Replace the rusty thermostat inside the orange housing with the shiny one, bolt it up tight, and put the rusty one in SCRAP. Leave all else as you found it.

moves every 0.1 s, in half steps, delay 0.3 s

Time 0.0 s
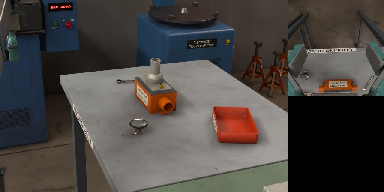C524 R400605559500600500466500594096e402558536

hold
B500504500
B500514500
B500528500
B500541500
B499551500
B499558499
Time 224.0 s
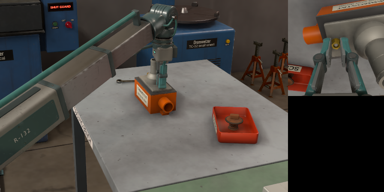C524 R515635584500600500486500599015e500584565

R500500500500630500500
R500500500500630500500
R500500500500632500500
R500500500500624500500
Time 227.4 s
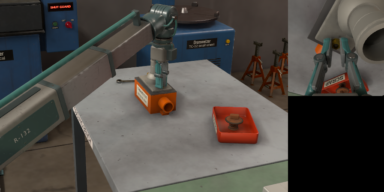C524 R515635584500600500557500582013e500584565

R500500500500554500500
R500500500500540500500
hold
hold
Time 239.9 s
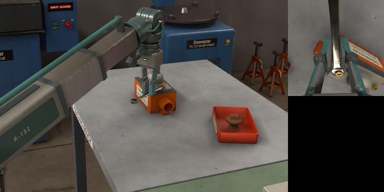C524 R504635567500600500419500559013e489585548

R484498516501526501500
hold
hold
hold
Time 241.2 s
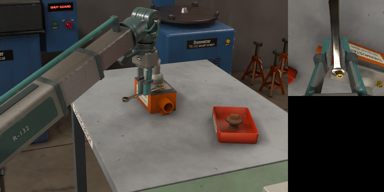C524 R500634567500600500429500570013e486585548

R428406513500510500500
R404420522500512500500
R394438529500512500500
R407468542500512500500
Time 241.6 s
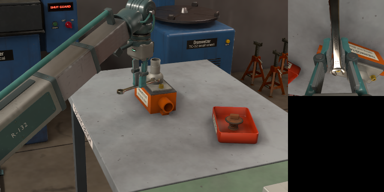C524 R496625566500600500430500572013e482576546

R431498552499510501500
R476532564
R514560571501504501500
R542578576
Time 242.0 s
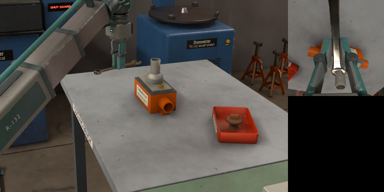C524 R478613571501600500436500576013e466566551

R554584577
R554578571
R545568560
R528542537
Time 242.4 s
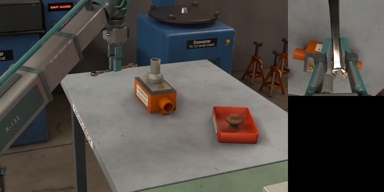C524 R477621583500600500438500579013e467573562

R514518517
hold
hold
hold
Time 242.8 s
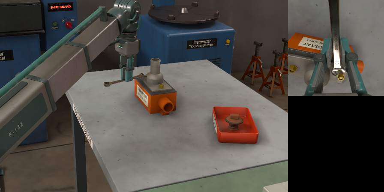C524 R486634594500600500438500579013e475584573

R503500506
R507500510
R508500514
R510500513
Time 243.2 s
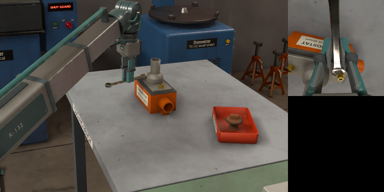C524 R486634595500600500438500579013e475584573

R507498510
R504500507500500500500
hold
hold
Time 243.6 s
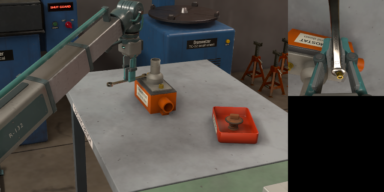C524 R488634596500600500439500579013e476584575

hold
R504500507
R507498513
R507498513
R503500508500500500500
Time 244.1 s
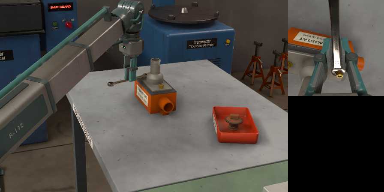C524 R488634597500600500439500579013e477584576

R494500508500510500500
R490500513500522500500
R487500518500530500500
R486500520501534501500
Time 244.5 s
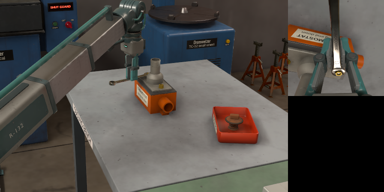C524 R489634599500600500439500579013e478584578

R486500523501536501500
R487500524501536501500
R489500525500536500500
R490500527500536500500
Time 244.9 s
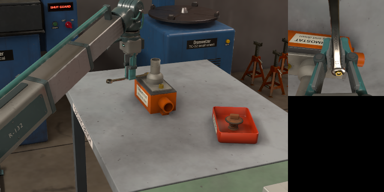C524 R488634601500600500452500588013e476584580

R490500527500538500500
R493500527503536500500
R494500520503526500500
hold
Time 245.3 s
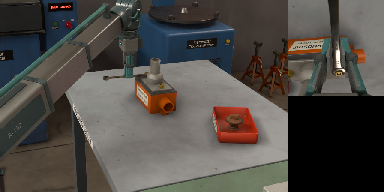C524 R486634605500600499472501596013e475584584

hold
hold
R500500497503492500500
R500500492503482500500
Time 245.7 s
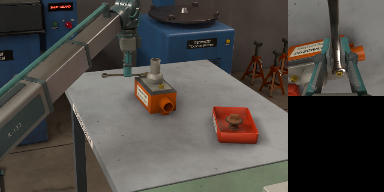C524 R485634608500600499486501599013e475584586

R492500486500482500500
R483500486500488500500
R476500487
R477498489
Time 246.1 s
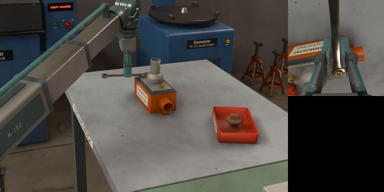C524 R485634607500600500483500599013e475584585

R487486501
R500474517
R514480548500502500500
R524498575500504500500
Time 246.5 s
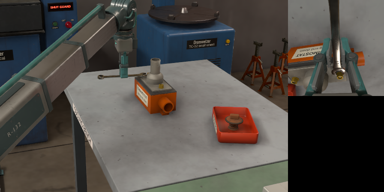C524 R482634605500600500478500597013e471584583

R531520596500506500500
R534532605500506500500
R535542606500506500500
R535548603500506500500
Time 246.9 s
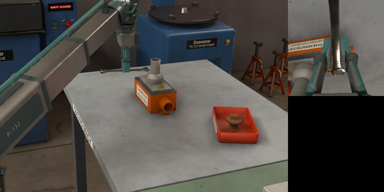C524 R484632614500600500479500598013e473581590

R535556601500506500500
R532562595500506500500
R525568579501506499500
R520570559
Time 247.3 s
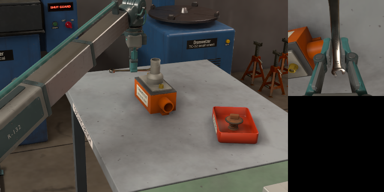C524 R491640633500600500483500599013e480587609

R510558533
R506542514501502501500
R500520503
R500508500
